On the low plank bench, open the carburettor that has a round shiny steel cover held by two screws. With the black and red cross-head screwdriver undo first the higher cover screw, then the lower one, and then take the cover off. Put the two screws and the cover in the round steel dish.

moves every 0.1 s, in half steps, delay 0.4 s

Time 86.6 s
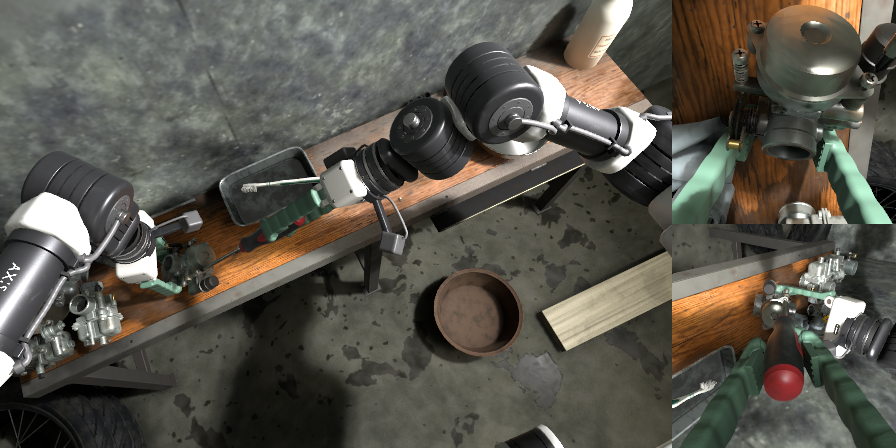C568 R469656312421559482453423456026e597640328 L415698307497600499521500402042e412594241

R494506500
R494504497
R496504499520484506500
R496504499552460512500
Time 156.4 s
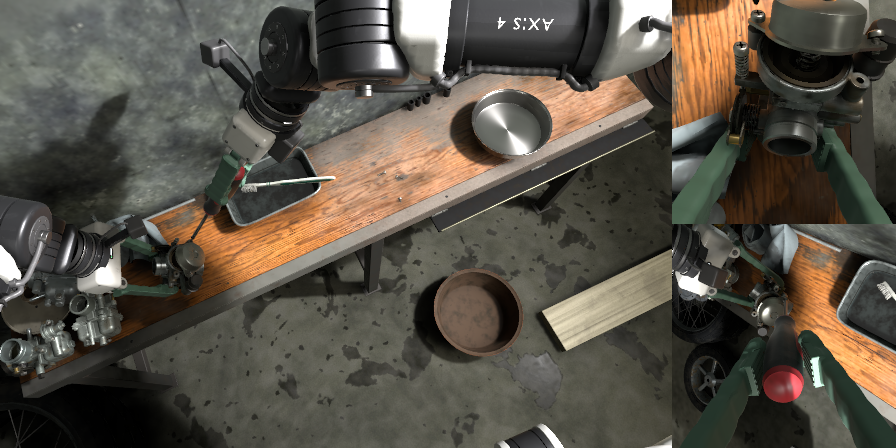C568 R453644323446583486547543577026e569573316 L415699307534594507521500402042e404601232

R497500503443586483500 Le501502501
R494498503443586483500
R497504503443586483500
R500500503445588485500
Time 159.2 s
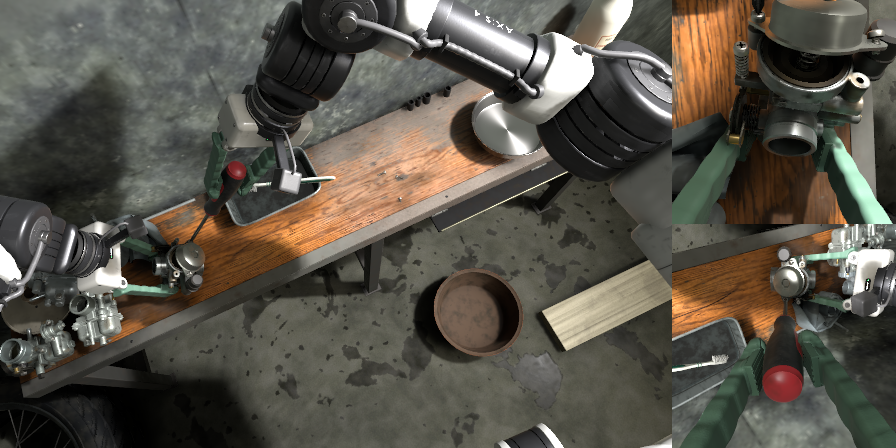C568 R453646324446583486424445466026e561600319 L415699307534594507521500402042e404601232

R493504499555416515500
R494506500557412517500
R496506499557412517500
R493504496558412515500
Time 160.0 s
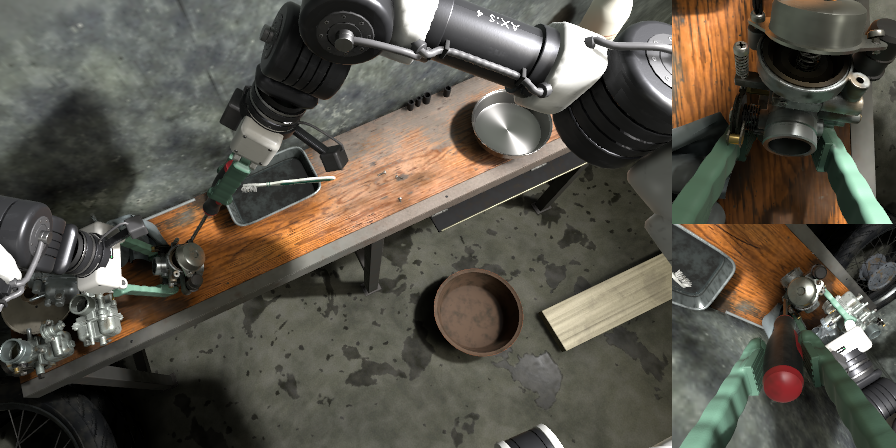C568 R452646324446583486492478403026e563595319 L415699307534594507522500402042e404601232

R497506494558412515500
R500508497557412517500
R500510497557412517500
R496506499557412514500e503468492
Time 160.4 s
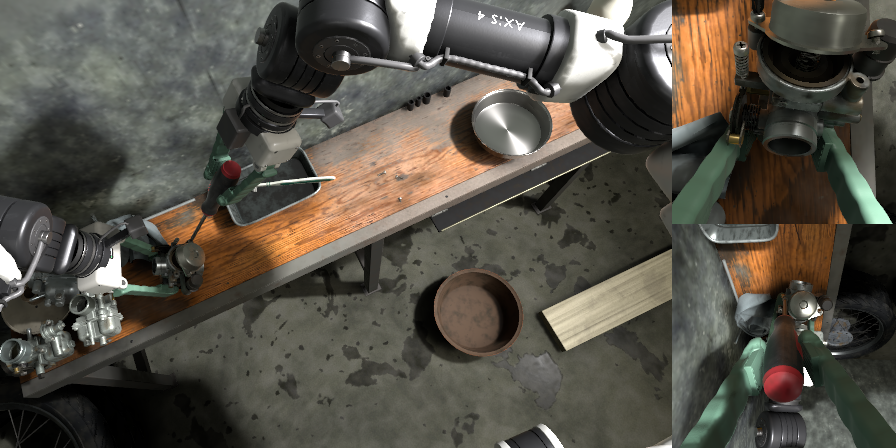C568 R452645324446583486548516414026e564588318 L415699307534594507522500402042e404601232

R494506497558412512500
R496506496559412514500
R499508499558412515500
R500510500557412517500
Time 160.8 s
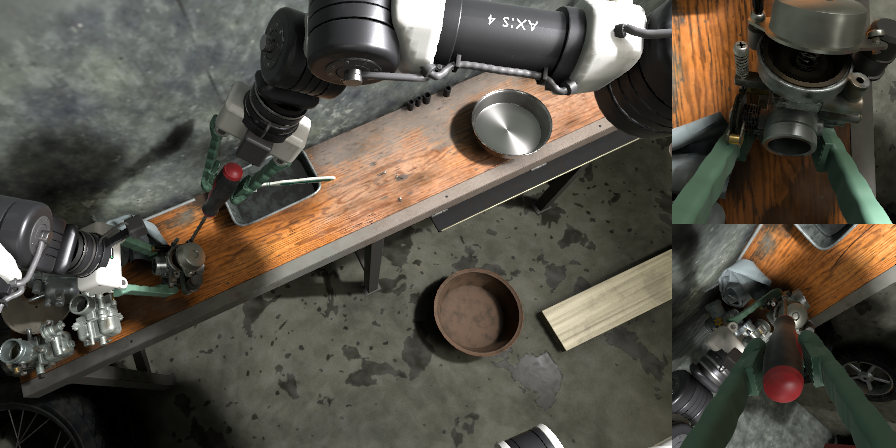C568 R452646323445582485584552484026e567583319 L415699307534594507522500402042e404601233

R499510501557412517500e508466489
R497508500558412515500e503464483
R497508500558412515500
R499508499558414515500
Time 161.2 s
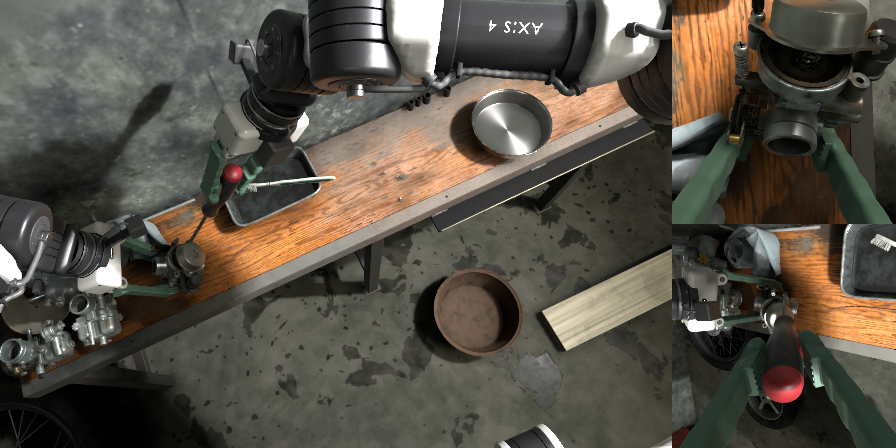C568 R452646323446583485562551559026e568576316 L415699307534594507522500402042e404601233

R499508499554422514500
R499508499550428512500
R501504501535448510500
R504496504516476504500e506494500
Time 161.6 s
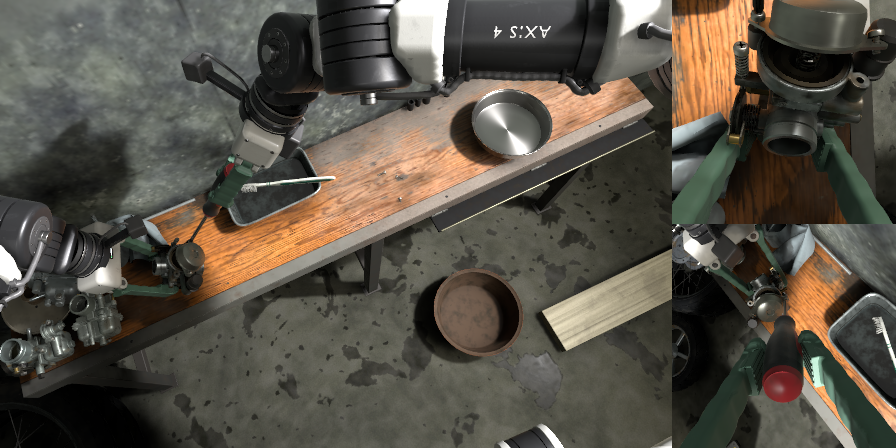C568 R453646323446583485503520598026e569569313 L415699307534594507522500402042e404601232

R504492501490518496500
R503494500463558489500
R500496500448580485500
R496498501443586483500
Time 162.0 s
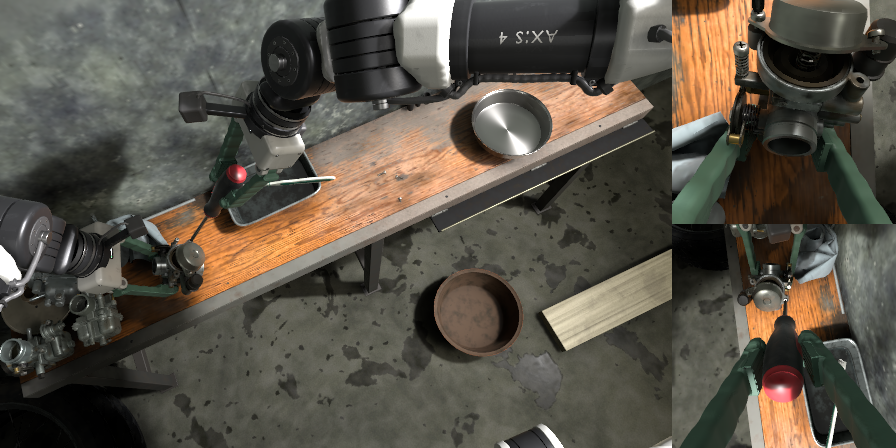C568 R453646323446583486459489590026e569564311 L415699307534594507522500402042e404601232

R497500500445586485500
R499500499445588485500
R500500503443588486500
R497500503442586485500
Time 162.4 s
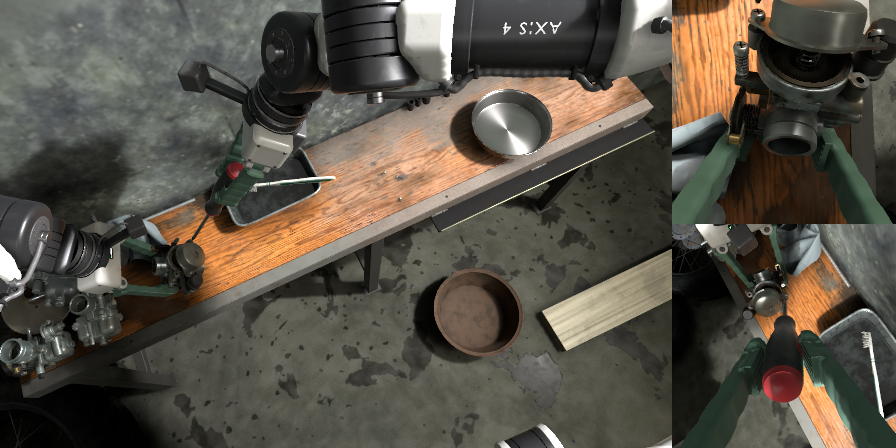C568 R454645323446583486494513599026e570567313 L415699307534594507521500402042e404601232

R496500501443586483500
R497500500445586485500
R497500500445588485500
R497500503443588483500
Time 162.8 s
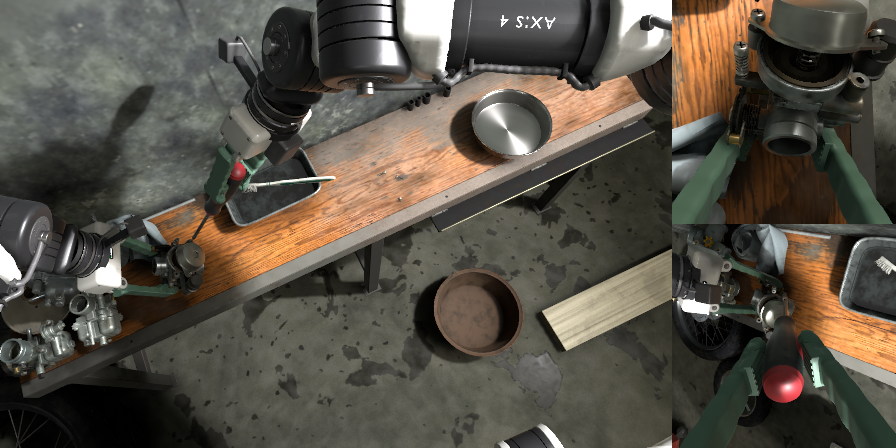C568 R454644323446583486562551560026e570574317 L415699307534594507521500402042e404601232

R497500503443586483500
R499502501445586485500e492524503
R501504504443586486500
R501502504443586486500
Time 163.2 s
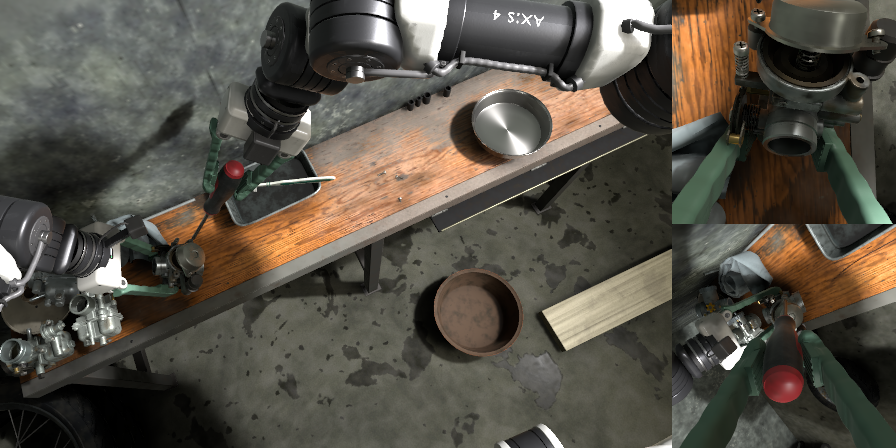C568 R453644323446583486584554495026e568581319 L415699307534594507521500402042e404601232

R497500503443588483500
R497500500443588483500
R499500501443586483500
R504504504443586486500e496518504
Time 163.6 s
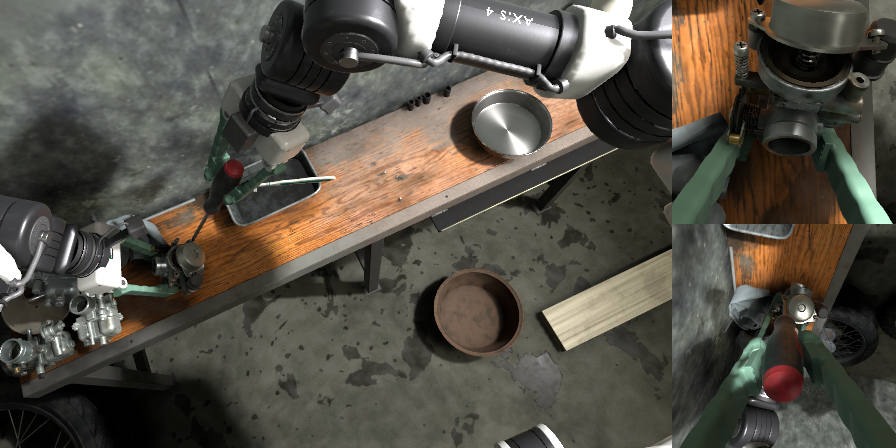C568 R453645324446583486555522420026e566588319 L415699307534594507521500402042e404601232

R501502501445586485500
R500502503445584485500
R501504501445584485500 L501508499
R504504499446584486500
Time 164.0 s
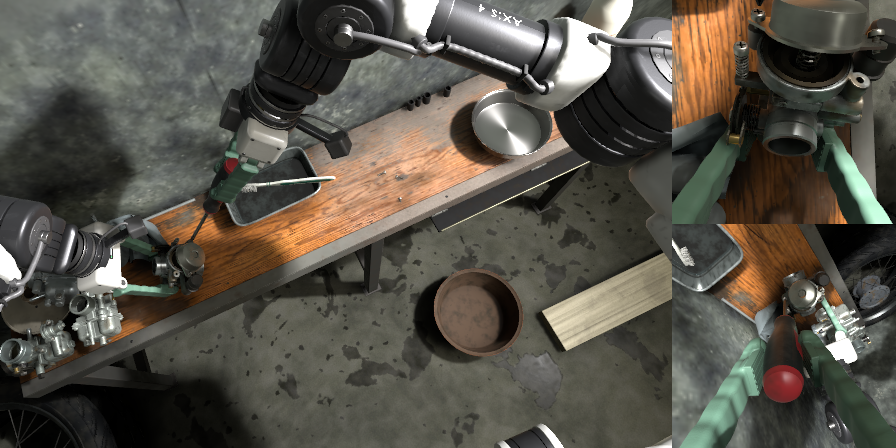C568 R453644324447583485493478403026e563593319 L415699307534594507521500402042e404601233

R501500499458566489500
R497500500479532493500
R497500500494508497500
R500500500500502500500
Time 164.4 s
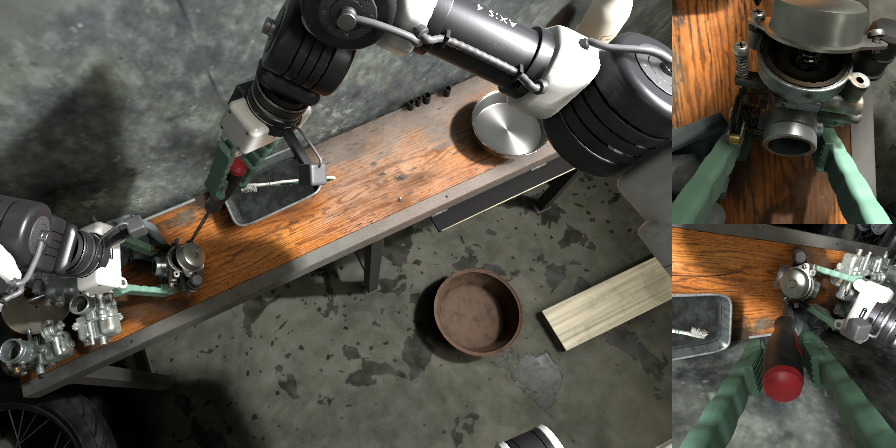C568 R454645324446583486436449443026e562597319 L415699307534594507521500402042e404600233

hold
hold
R497502500
R497506500
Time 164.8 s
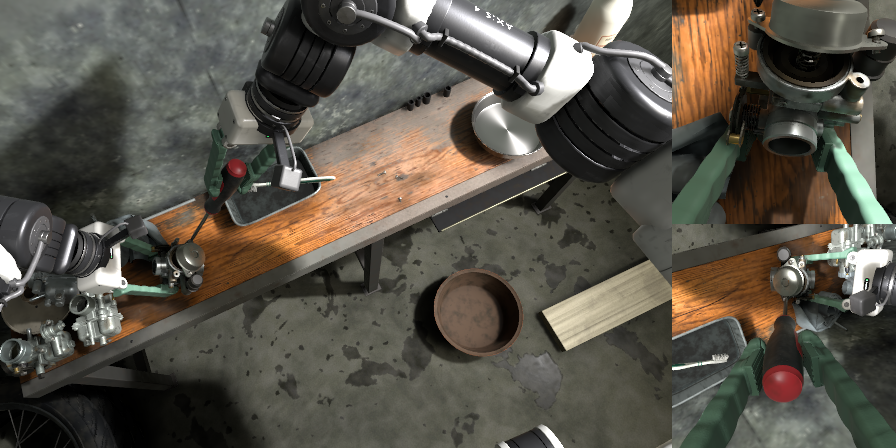C568 R453645324447583486423445467026e561599318 L415699307534594507521500402042e404600233

R497506500
R496506499e500498500
R494506500e499496499
R494506500504494501500e500498500
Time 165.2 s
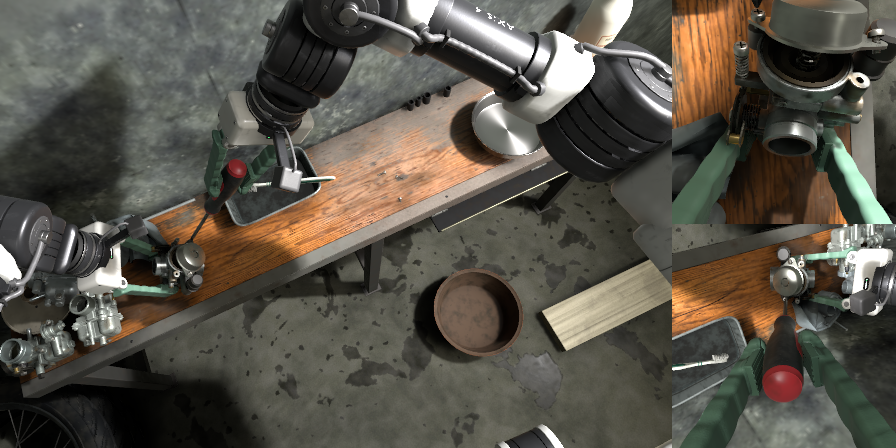C568 R453645324446583486423445467026e561599318 L415699307534594507521500402042e404600233

R496506501521466507500
R496506501542434514500
R493504499554418514500
R493504496558414515500
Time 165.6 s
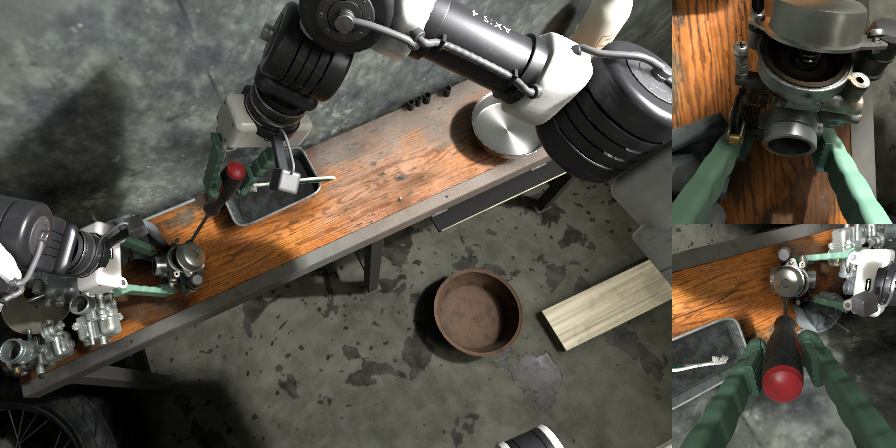C568 R453646324447583486424445466026e561599318 L415699307534594507521500402042e404600233

R492504497558412515500 L501508499
R494506500557410517500
R494506500557410517500e508474503 L501508499
R494504494558412515500
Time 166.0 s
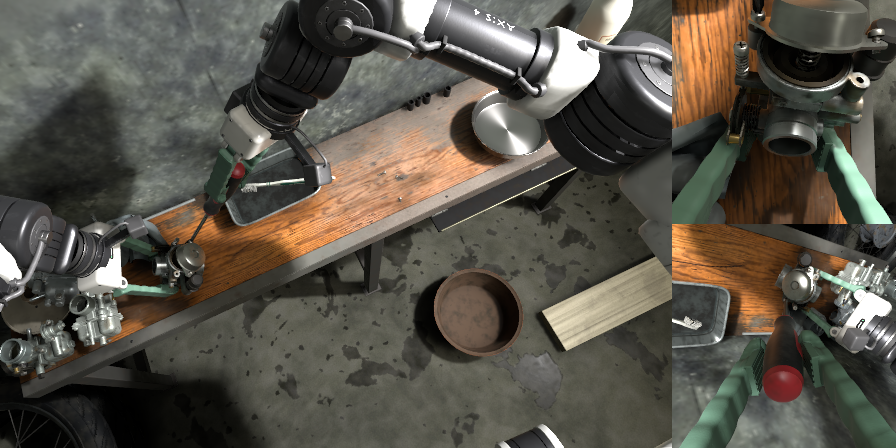C568 R453646324446583485450455426026e562597318 L415699307534594507521500402042e404600233

R494504494558412515500
R496506496558412515500
R496506499555412515500
R497506494558412515500
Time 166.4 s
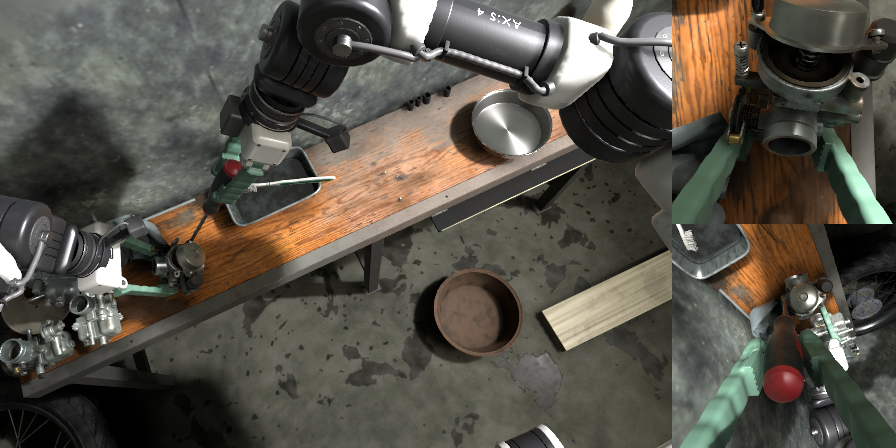C568 R452646324446583485522497403026e564592319 L415699307534594507522500402042e404600233

R496506496558412515500
R497506497558410515500e507466493
R497508497558410515500
R497508497558412515500
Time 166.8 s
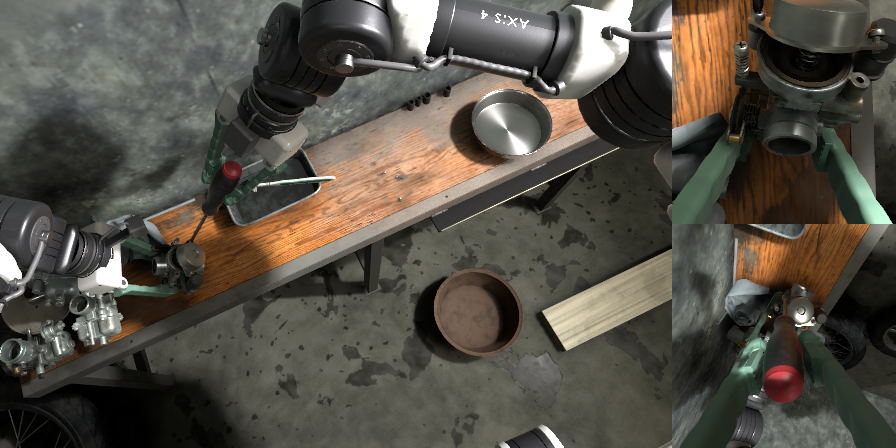C568 R452645324446583485574538444026e565586318 L415699307534594507522500402042e404600233

R499508499558412515500
R499508499558412515500
R499508499558412515500
R497508500558412515500
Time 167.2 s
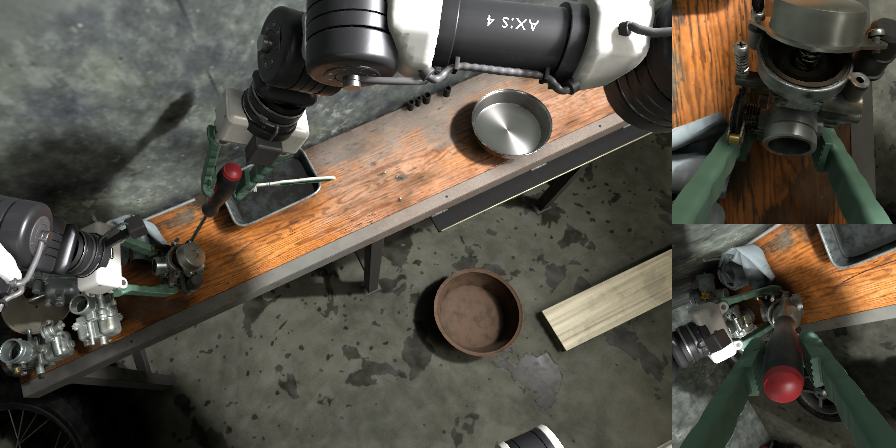C568 R452645323446583485581556520026e567579317 L415699307534594507522500402042e404600233

R499508499559412517500
R497508497558414515500e503466483
R497508500554420514500e494470480
R497508500550426512500e496474482
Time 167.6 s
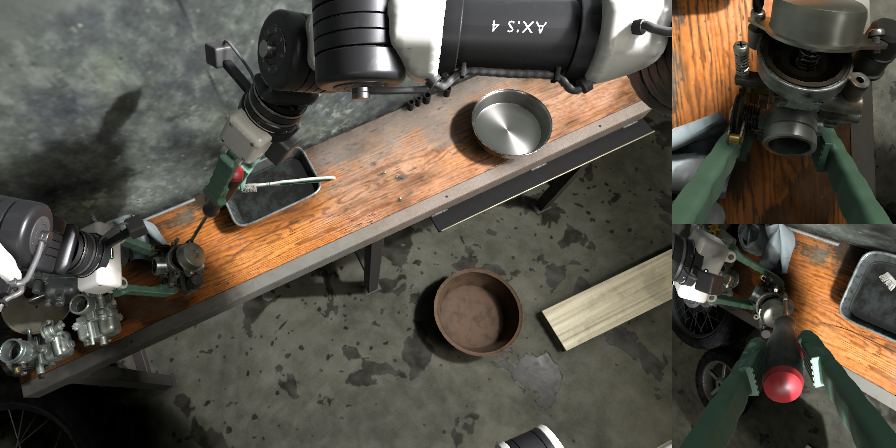C568 R453646323446583485538540583026e568573315 L415699307534594507522500402042e404600233

R501506501540442511500e499484490
R504498504520470506500
R504492504494508497500e507504507
R503492503467550490500
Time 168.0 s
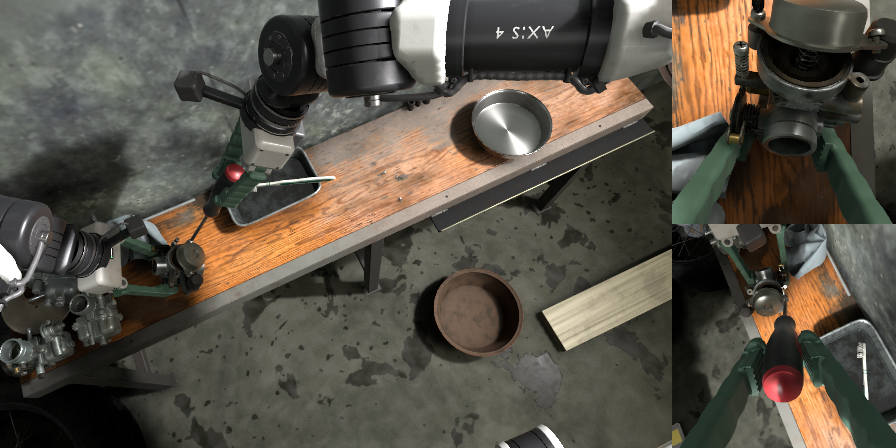C568 R453646323446583485483507598026e569567312 L415699307534594507522500402042e404600233

R500496497452578486500
R499498499445586485500
R497498500443586483500
R496500501443586483500
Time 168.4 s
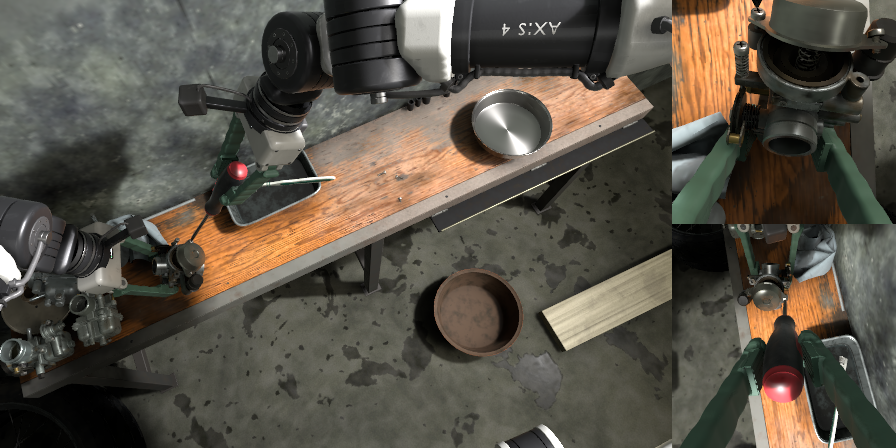C568 R454645323446583485467496594026e570565312 L415699307534594507521500402042e404600232

R497500500445586485500
R497500500445588485500
R499500499445588485500
R497500500445586485500
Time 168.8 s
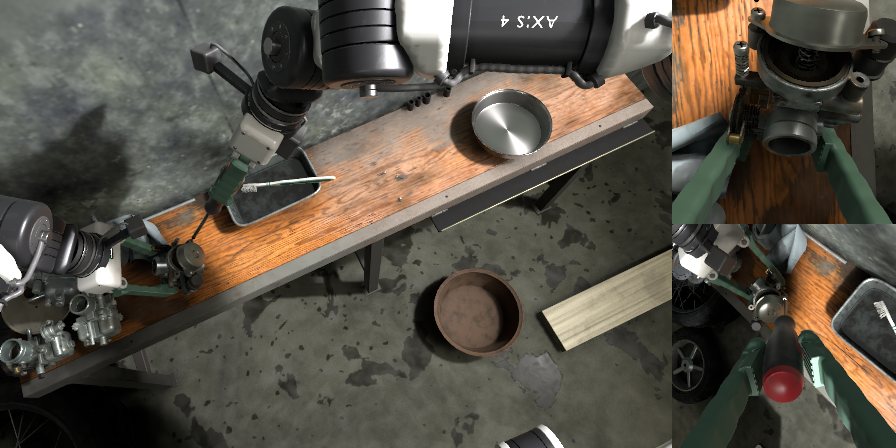C568 R454644323446583485524531592026e570571315 L415699307534594507521500402042e404600233

R497500506442586485500
R499500504442586485500e492524506
R499502499445588485500
R500500500445588485500
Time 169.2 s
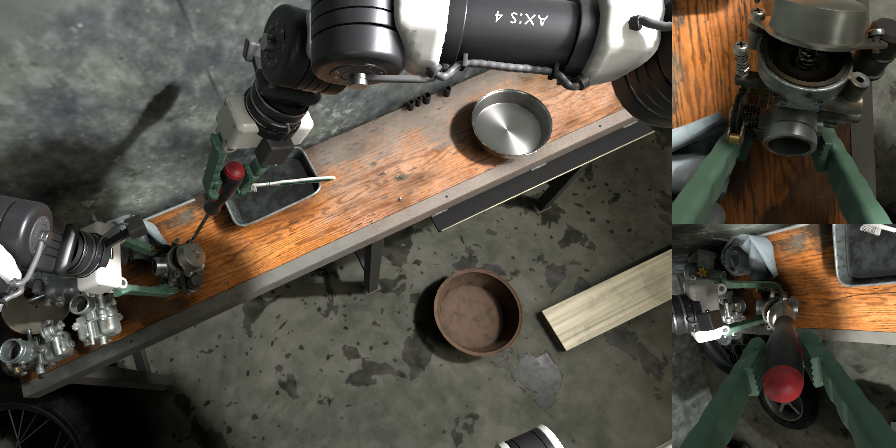C568 R453644323446583486575555538026e569578318 L415699307534594507521500402042e404600233

R499500504443586483500
R499500504443586483500
R497502503443586483500
R503504503443586486500
